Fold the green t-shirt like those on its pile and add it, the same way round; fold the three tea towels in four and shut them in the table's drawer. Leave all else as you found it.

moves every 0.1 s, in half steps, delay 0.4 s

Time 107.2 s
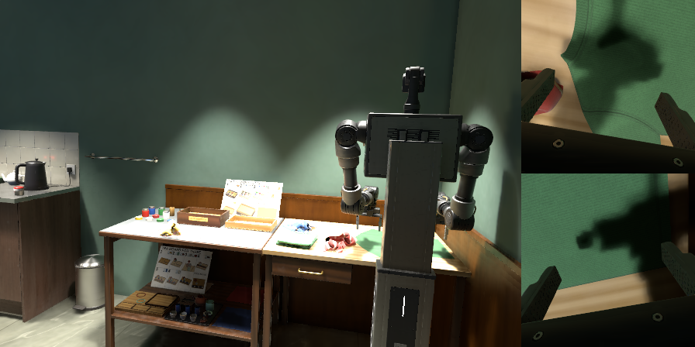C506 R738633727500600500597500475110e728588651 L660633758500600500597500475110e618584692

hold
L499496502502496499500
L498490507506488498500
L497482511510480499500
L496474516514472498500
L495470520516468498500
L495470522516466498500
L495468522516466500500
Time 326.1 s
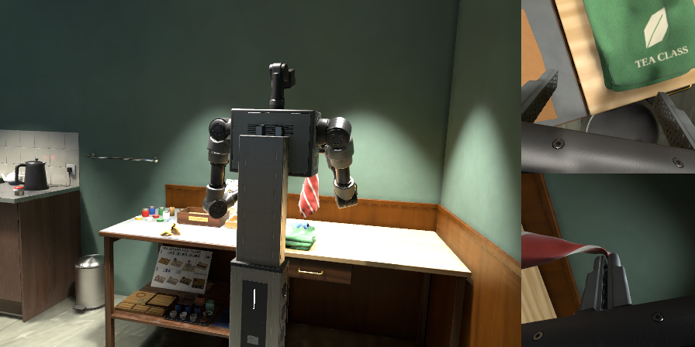C506 R585516764507519598501402519002e606572680 L524606733527591531575500434104e449590682

hold
hold
B498500500
B488500500
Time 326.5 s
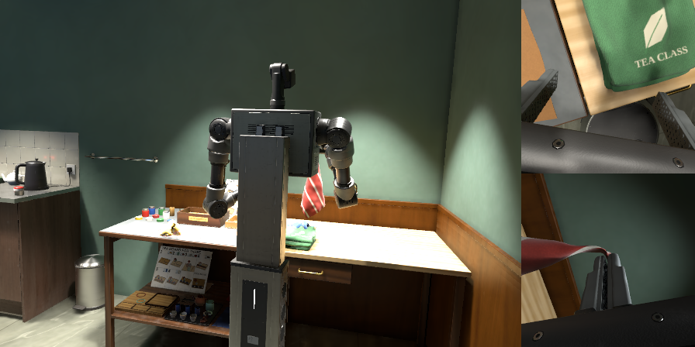C506 R585516764507519598501402519002e606572680 L524606733527591531575500434104e449590682

B473500500
B458500500
B450500500
B449500500
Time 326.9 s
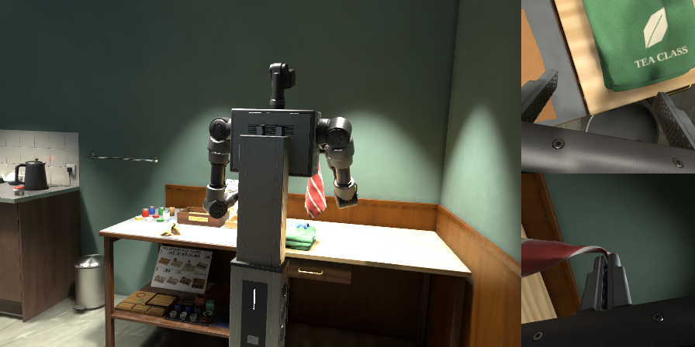C506 R585516764507519598501402519002e606572680 L524606732527591531575500434104e448590681

B454500501
B468500501
B484500501
B496500503
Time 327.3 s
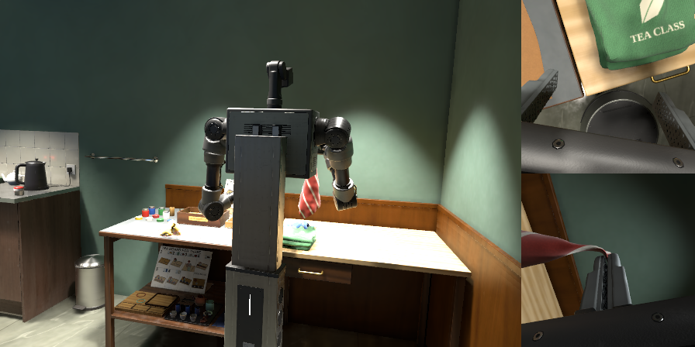C506 R580516749507519598501402519002e601572665 L519606718527591531575500434104e444590667

B499500509
B497500517
B494500524
R494494491 B492500531
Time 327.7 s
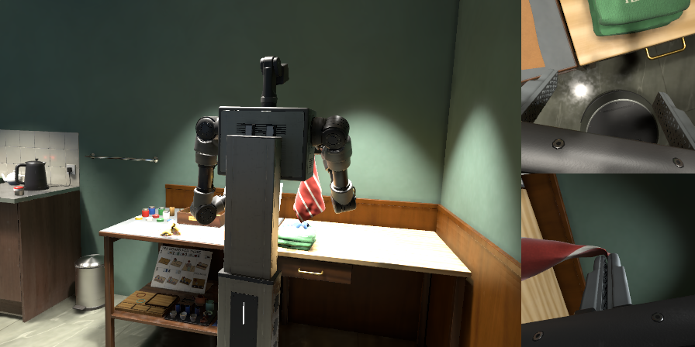C506 R575515734506519598501402519002e597572652 L514605703527591531575500434104e439590653

B490500538
L498500501 B488499546
L499502502 B487499552
R498500501 B486499557
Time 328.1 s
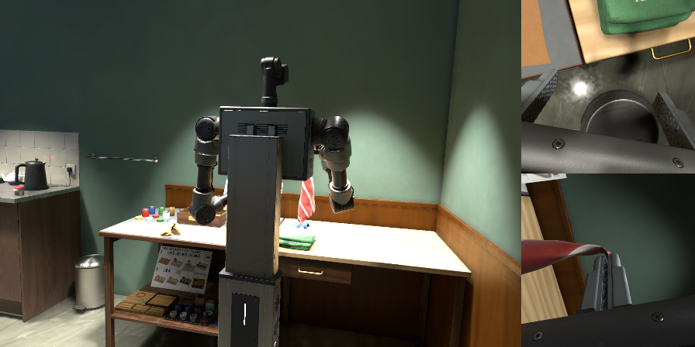C506 R570516738502519598500402519002e594572654 L510606704525591532578500437104e437590649

B484499562
R497498495 B482499568
B481499573
R499500498500498500500 B481498576
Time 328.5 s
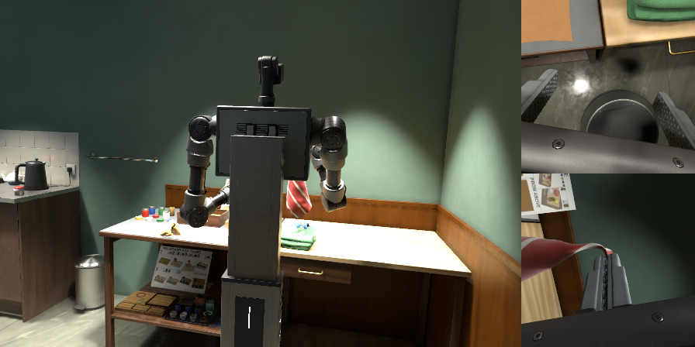C506 R551516740489519598498402519002e586572661 L496606699521591535585500448104e430590635

B480498578
L498500501 B479498580
R502496499 B479498583
B479498584
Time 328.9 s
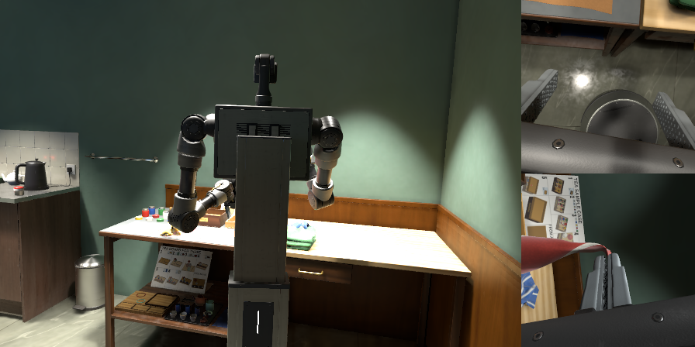C506 R521516739471519594494402518002e572572669 L476606687514591538594500466104e424590612

B478498586
B477498586
B478498584
B479498584
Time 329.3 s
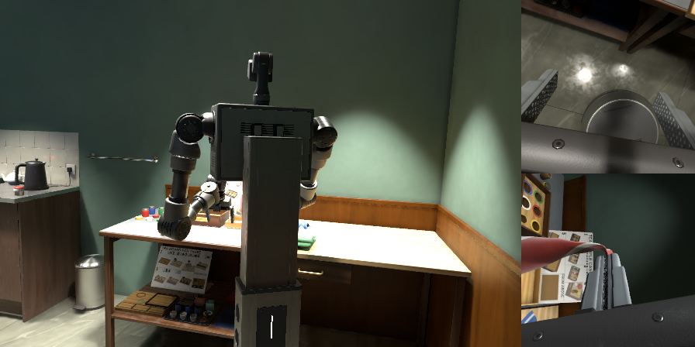C506 R486516730448519584490402516002e551573673 L454606670505591541599500489104e423590584

B479498583
B479498580
B480498576
B481498573
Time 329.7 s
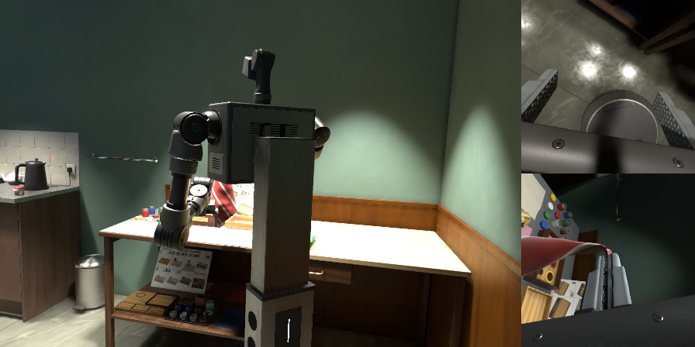C506 R453516712429519568486402513002e530573673 L438606645494591541599500514104e428590555

B483498570
B484498564
R501500502 L501500502 B485498559
B486499553
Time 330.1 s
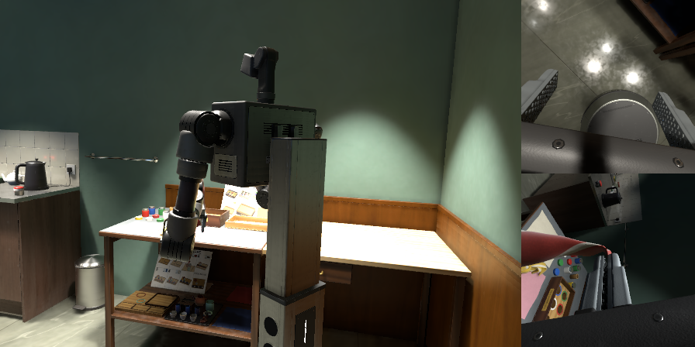C506 R427516688415519549483402509002e511573668 L428606619485591538593500538104e441590529

R502500501 B488499548
R502500501 B490499541
L501500502 B491499536
B493499529
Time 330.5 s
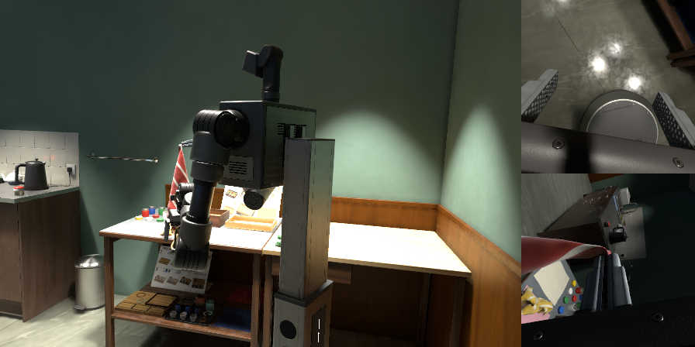C506 R411516664407519532482402506002e497573661 L425606597478591534584500555104e455590511

R501500502 B495499522
B497499514
R501500504 L501500502
R501500504500502500500 B495499502
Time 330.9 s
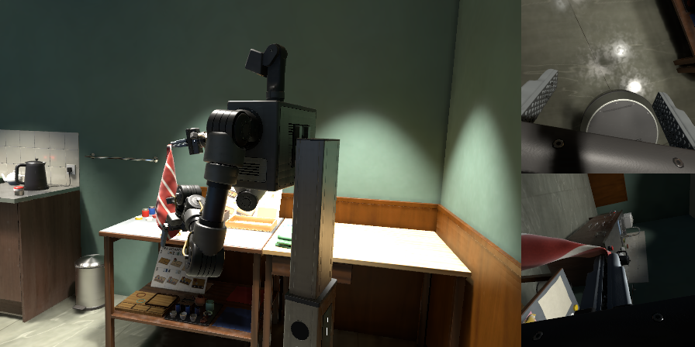C506 R403516647404519519481402503002e489573654 L425606582473591531576500565104e466590501

B484499501
B470499499
B459500494
L511494495 B449500492
